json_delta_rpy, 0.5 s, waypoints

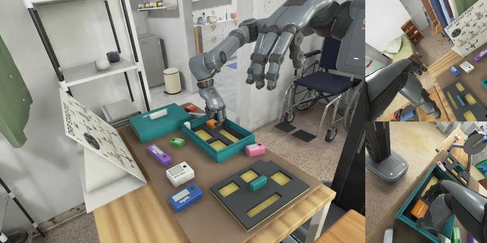R 499 -371 890, 1 -31 -95, 0 95 -31, 53, tips 16 10 124, 27 80 125, 6 80 125, -14 43 57. L 607 -9 1187, 0 0 -100, -100 0 0, 96, tips 17 13 122, 29 -106 123, 6 -107 125, -18 -107 121. Camera 953 249 1330, -39 -77 -50, -85 51 -13

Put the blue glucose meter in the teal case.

{"right": {"position": {"x": 3.7, "y": 2.6, "z": 15.5}, "rotation": {"roll": 0.0, "pitch": 0.1, "yaw": 0.0}, "grip": 0.79, "thumb": {"thumb_x": 0.8, "thumb_y": -12.5, "thumb_z": 0.0}, "index": {"index_x": 1.2, "index_y": 15.2, "index_z": 0.0}, "middle": {"middle_x": 0.0, "middle_y": 15.2, "middle_z": 0.0}, "ring": {"ring_x": 0.3, "ring_y": -2.2, "ring_z": 9.6}}, "left": {"position": {"x": -0.3, "y": -0.1, "z": -0.5}, "rotation": {"roll": 0.1, "pitch": 0.1, "yaw": 0.0}}}
